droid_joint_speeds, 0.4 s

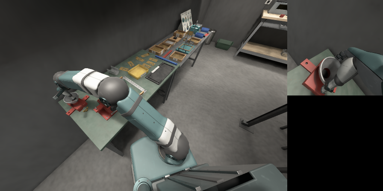R joints -48 44 66 33 -1, 530 549 107, 1 -1 -100, 65 76 0, 96, tips 15 -8 124, 21 103 125, 4 104 125. Torso joints 504. Base. Camera 12 154 648, 59 -15 -79, -25 -97 0

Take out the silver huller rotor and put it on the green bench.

[0.01, -0.07, -0.04, 0.10, 0.00, 0.00, 0.000, 0.000, 0.000, 0.000, 0.000, 0.000, 0.000, -0.002, 0.000, 0.000, 0.000, 0.000, 0.000]
